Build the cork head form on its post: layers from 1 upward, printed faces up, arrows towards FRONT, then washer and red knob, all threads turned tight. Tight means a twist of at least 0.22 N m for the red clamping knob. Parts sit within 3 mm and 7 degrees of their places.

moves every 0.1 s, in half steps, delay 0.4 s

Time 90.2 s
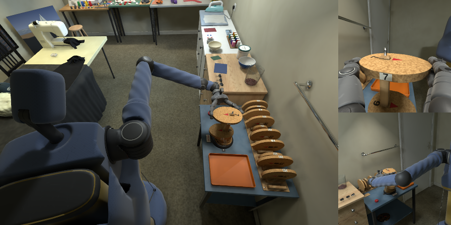C550 R582699411511497401401500489152t500404674i515597674m485591677e456647476

R498586493513500503500
R498568493511500502500
R500548494510500501500
R500524494507502501500
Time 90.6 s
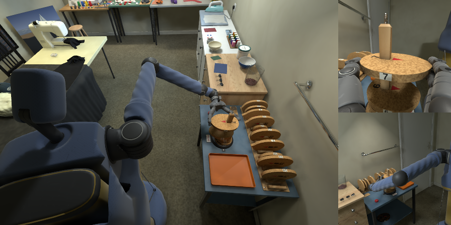C550 R582719411510501401401500490152t500404674i515597674m485591677e465648476

R500506494
hold
hold
R498498496t500511504i500484506m500499500
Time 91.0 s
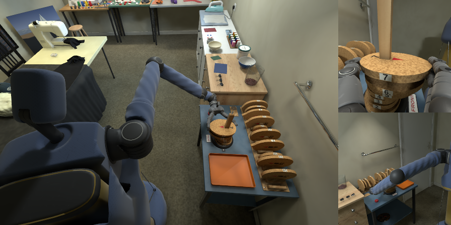C550 R582730411511506401401500489152t500404674i515597674m485591677e471646476

Rt500504501i500495502
R498498499t500499500i500501500m500501500
R499496502t500498499i500502499m500503500
R499496504t500497498i500503498m500504499
R499496504t500496497i500503497m500504498
